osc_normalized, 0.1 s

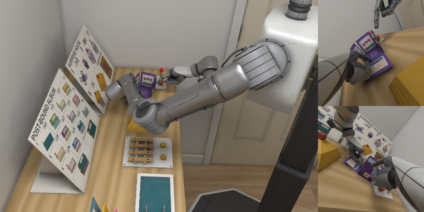R 530 -141 71, 33 9 -94, 92 22 34, 0, tips 27 85 102, 31 119 131, 5 43 72, -11 41 63. L 673 2 -7, 7 -23 -97, -26 94 -24, 0, tips 27 -85 102, 31 -118 131, 5 -43 70, -11 -41 64. Base. Camera -61 1054 975, 38 -70 -61, -85 -52 6

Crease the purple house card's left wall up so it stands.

[0.001, -0.018, 0.063, -0.018, 0.078, -0.018, 1.00, 0.000, 0.000, 0.000, 0.000, 0.000, 0.000, 0.000, 0.000, 0.000, 0.000, 0.000, 0.000, 0.000, 0.000, 0.000, 0.000, 0.000, 0.000, 1.00, 0.000, 0.000, 0.000, 0.000, 0.000, 0.000, 0.000, 0.000, 0.000, 0.000, 0.000, 0.000, 0.000, 0.000, 0.000]
